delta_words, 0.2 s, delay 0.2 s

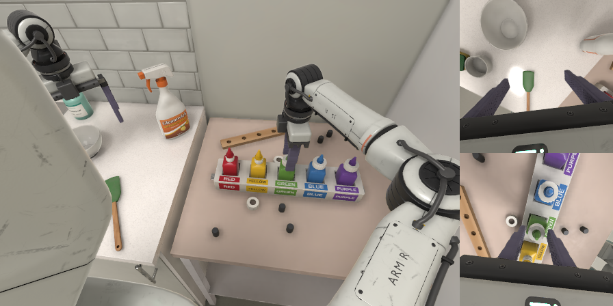R 141 560 452, 0 100 0, -3 0 -100, 51. L -397 440 491, 0 100 0, 84 0 55, 128. Base. Camera 1538, -4 76 65, 100 6 0

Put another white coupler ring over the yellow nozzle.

R up 21 away 1 ccw 32 L right 0 B500500500
